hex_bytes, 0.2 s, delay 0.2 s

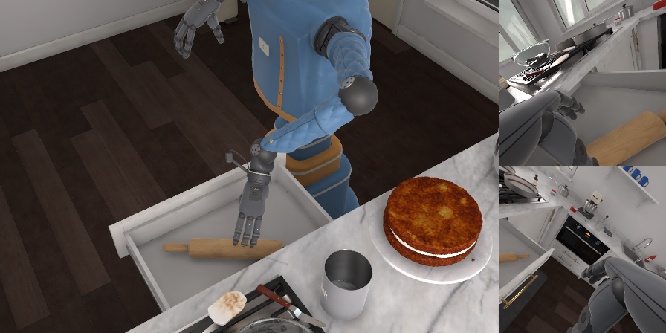R -148 841 1267, -1 100 0, -85 -1 -52, 96, tips 17 -13 122, 29 106 123, 6 107 125, -18 107 121. L -44 1168 876, -23 97 -10, 4 11 99, 89, tips 17 6 124, 28 -100 125, 6 -100 125, -17 -100 121. Camera 1291, -1 73 69, 100 2 0

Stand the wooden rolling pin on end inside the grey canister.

8018128F38008008000008008008008008008008008008008008008007D58128E480080080011B800800800800800800800800800800800800
